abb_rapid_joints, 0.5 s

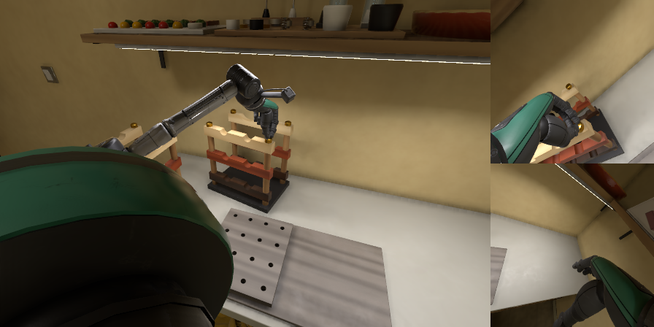R joints 73 28 -42 112 48 -116 54, 462 -95 424, 0 0 -100, 100 0 0, 96, tips 15 -12 123, 21 106 124, 4 106 125, -13 107 122, -28 104 102. L joints 4 71 17 97 53 -73 28, 472 562 304, 9 5 -99, -88 -46 -10, 0, tips 15 -41 123, 23 -54 124, 6 -53 123, -10 -40 66, -21 -39 60. Torso joints 387. Base. Head 56 33. Camera 55 70 617, 47 70 -54, 82 -57 -1
T_ROB_R: MoveAbsJ [72.8,27.7,-42.0,112.3,47.7,-115.7,53.6], vmax, fine, tool0;
T_ROB_R: g_MoveTo 96.0;
T_ROB_R: Set_thumb [14.9,-12.0,123.1];
T_ROB_R: Set_index [21.1,105.6,124.2];
T_ROB_R: Set_middle [3.9,106.3,125.3];
T_ROB_R: Set_ring [-12.5,106.7,121.6];
T_ROB_R: Set_little [-28.1,104.4,102.2];
T_ROB_L: MoveAbsJ [3.7,71.3,16.6,96.8,52.7,-72.6,28.0], vmax, fine, tool0;
T_ROB_L: g_MoveTo 0.0;
T_ROB_L: Set_thumb [15.1,-41.2,122.7];
T_ROB_L: Set_index [23.1,-53.9,124.0];
T_ROB_L: Set_middle [5.7,-52.7,122.8];
T_ROB_L: Set_ring [-10.1,-40.1,65.9];
T_ROB_L: Set_little [-21.0,-39.2,59.6];
Set_torso [387.5];
Set_base [0.0,0.0,0.0];
Set_head [55.5,32.6];

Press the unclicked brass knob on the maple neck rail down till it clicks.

T_ROB_L: MoveAbsJ [3.6,70.2,14.1,94.8,52.1,-70.5,27.4], vmax, fine, tool0;
T_ROB_L: Set_thumb [16.1,-43.0,122.5];
T_ROB_L: Set_index [23.1,-54.5,124.1];
T_ROB_L: Set_middle [5.7,-53.5,123.8];
T_ROB_L: Set_ring [-10.0,-40.1,62.9];
T_ROB_L: Set_little [-21.0,-39.2,56.8];
Set_torso [386.5];
Set_base [0.1,-0.2,0.0];
